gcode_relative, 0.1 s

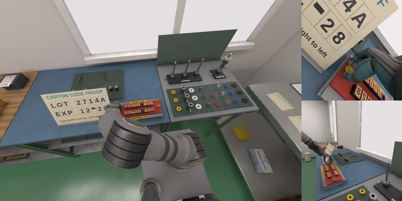R 379 310 46, 0 0 -100, 100 7 0, 24, tips 13 22 103, 18 57 104, 4 60 105. Base. Head -9 57. Camera 8 150 707, 53 -8 -84, -15 -99 0

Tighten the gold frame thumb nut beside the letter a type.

G91 G1 X-0.1 Y-0.1 Z-1.1 A0.2 B0.0 C1.1 S28.2
M100 (thumb) -1.0 -9.9 2.9
M100 (index) 0.0 6.1 1.8
M100 (middle) 0.0 2.7 1.1
